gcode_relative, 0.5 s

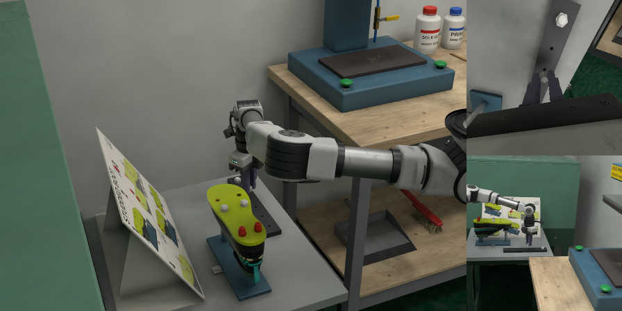R 795 -78 835, 1 0 -100, -14 -99 0, 15. Base. Camera 125 1052 1717, 46 -72 -51, -85 -52 -3

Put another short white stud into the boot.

G91 G1 X-6.2 Y24.7 Z104.4 A-0.4 B0.3 C30.7 S0.4
